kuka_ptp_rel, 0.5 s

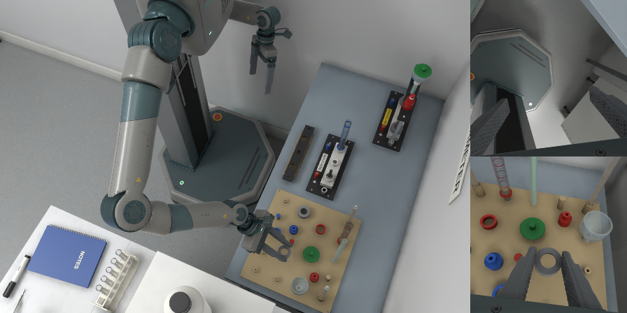R joints 29 69 -78 104 1 -33 84, 536 -465 830, 65 2 -76, 2 -100 0, 40. L joints -34 5 -8 138 -158 98 -121, 200 116 837, 3 -39 -92, 71 -64 29, 128. Torso joints 884. Base. Camera 635 -850 2309, -24 38 -89, 91 41 -6

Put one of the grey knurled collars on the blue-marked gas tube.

R: PTP_REL {A1 8.78, A2 -2.66, A3 -2.97, A4 12.80, A5 8.00, A6 -12.65, A7 -8.34}
R: GRIP(30.1)
L: PTP_REL {A1 0.00, A2 -0.03, A3 -0.05, A4 0.02, A5 -0.07, A6 0.01, A7 0.01}
